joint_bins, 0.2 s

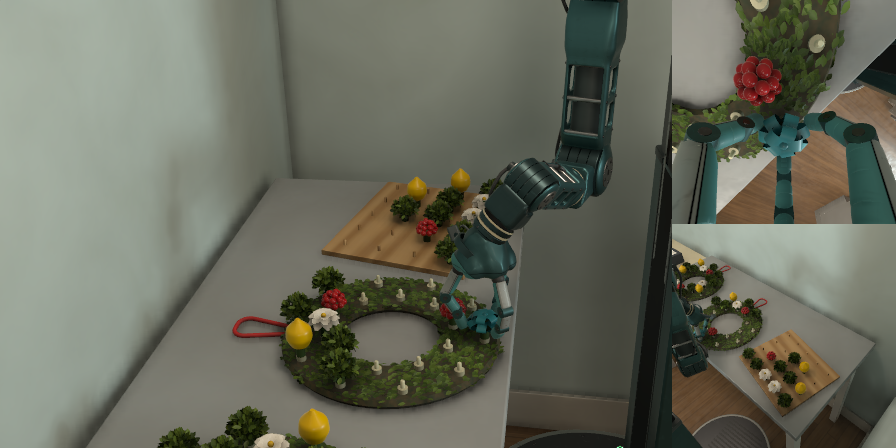R joints -64 -4 117 -33 -91 -122, 266 254 908, -2 7 -100, -100 1 2, 52, tips 0 -34 152, 30 17 153, -29 17 152. Torso joints 774. Base. Camera 331 1445 1695, 12 -88 -45, -99 -10 -7

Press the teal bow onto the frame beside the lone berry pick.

128 128 128 128 128 128 63 128 128 128 127 128 127 128 128 128 128 128 128 128
